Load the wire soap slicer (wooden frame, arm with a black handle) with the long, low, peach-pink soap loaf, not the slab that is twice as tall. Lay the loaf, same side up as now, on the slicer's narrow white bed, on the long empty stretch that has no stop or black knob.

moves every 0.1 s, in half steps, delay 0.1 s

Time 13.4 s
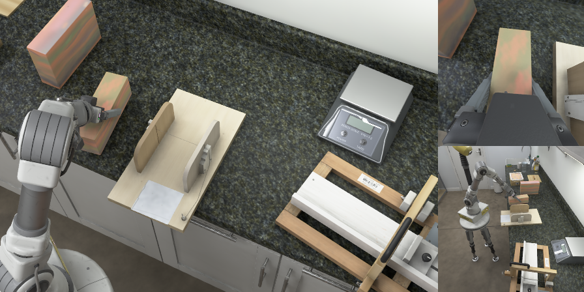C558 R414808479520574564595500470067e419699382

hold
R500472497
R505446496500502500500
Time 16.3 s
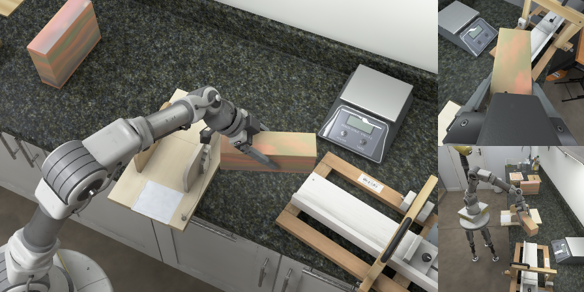C558 R532779422566575495492500400067e435701366

R596520448500534500500e576564520
R596524448502534499500
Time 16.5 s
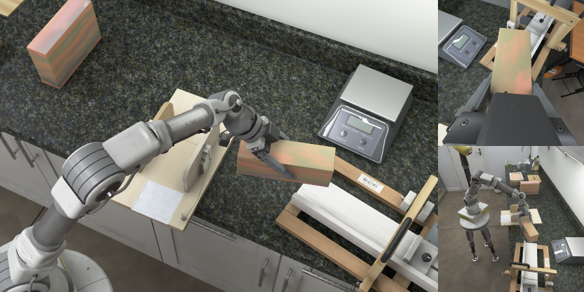C558 R545782415564575484476500403067e447710369

R595524449500534497500
R595526449499534498500
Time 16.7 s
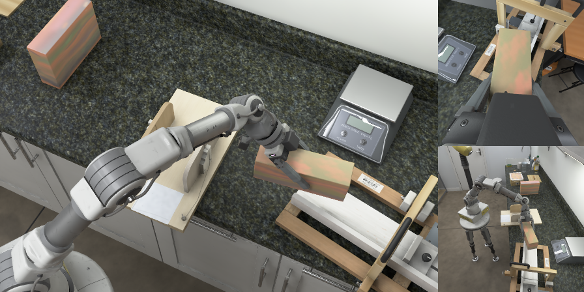C558 R555786410562575476464500407067e454718372

R591528455499530498500
R584526458500528497500
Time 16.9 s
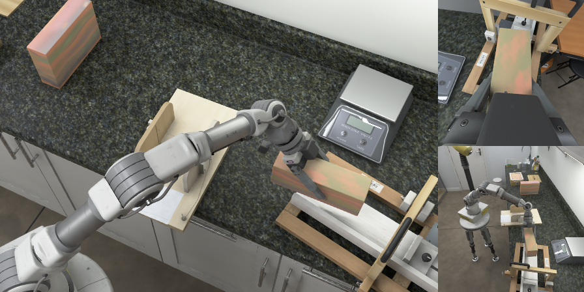C558 R565790404558575468453499412067e461730376

R567520466502522499500
R547512476500516497500
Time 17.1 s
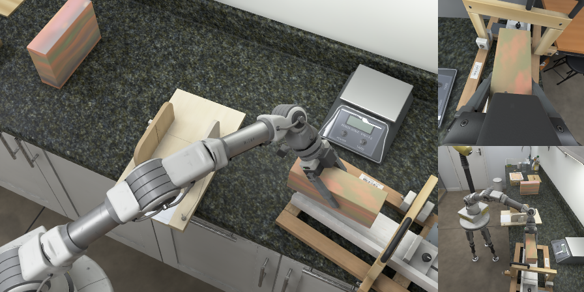C558 R572792401556575464446500416067e465736377

R524502489500508497500
hold
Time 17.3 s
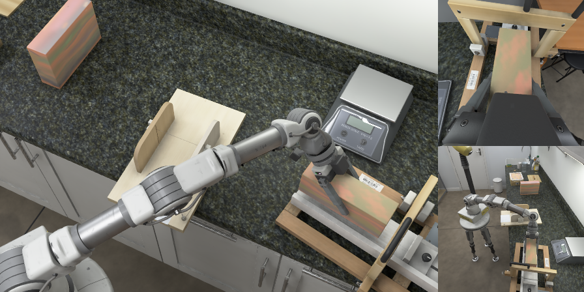C558 R578795398553575460440500420067e469751382

hold
hold
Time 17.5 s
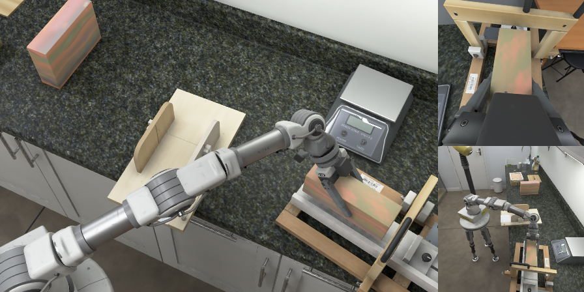C558 R578796398553574460440500420067e469751382

hold
hold
